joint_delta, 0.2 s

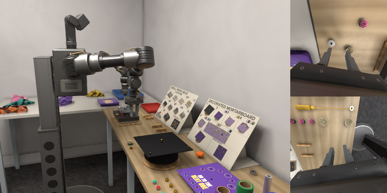R joints 100 24 -114 124 -68 -3 80, 417 -168 167, 0 0 -100, -95 -31 0, 29. L joints 92 60 -122 90 -60 1 -69, 474 501 81, -1 -1 -100, -17 -99 1, 44. Torso joints 825. Base. Camera 131 -1496 611, 25 94 -23, 97 -26 1

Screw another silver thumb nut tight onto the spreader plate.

R500501500500500500499500 L440492513415542514567500 B500500500
